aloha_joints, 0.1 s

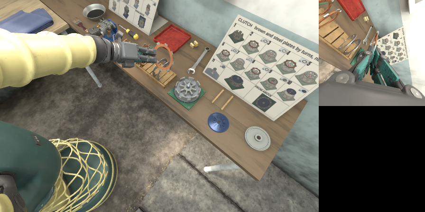R joints 158 11 29 120 72 46 65, 772 -110 227, 81 -22 -54, 26 -69 67, 3. Torso joints 431. Base. Camera 507 -465 691, 27 33 -91, 74 -67 -2
[2.761, 0.196, 0.504, 2.090, 1.256, 0.803, 1.133, 0.03, 0.431, 0.000, 0.000, 0.000]

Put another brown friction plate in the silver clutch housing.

[2.744, 0.185, 0.407, 2.130, 1.030, 0.839, 1.113, 0.00, 0.431, 0.000, 0.000, 0.000]
